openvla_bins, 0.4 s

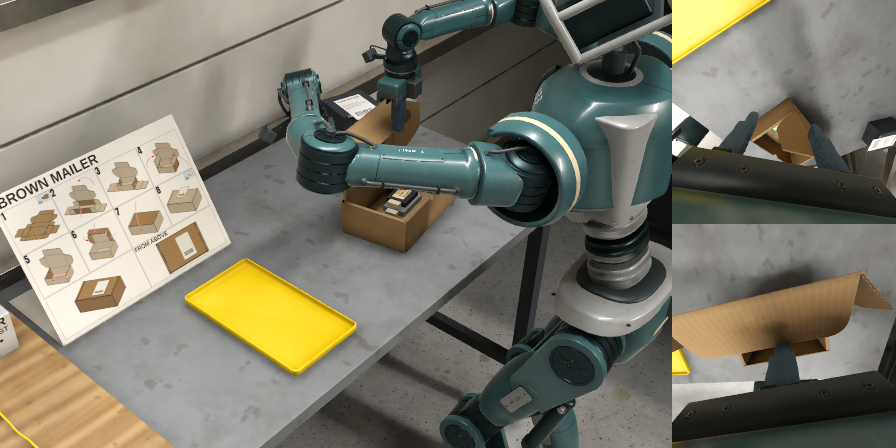R 132 -211 1828, 1 81 59, 52 -50 69, 0. L -31 -110 1708, 15 65 75, -16 -73 67, 70. Base. Camera 1120, -1 -81 -59

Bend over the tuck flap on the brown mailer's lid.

142 128 129 128 128 128 0 128 128 128 128 128 128 163 128 128 128
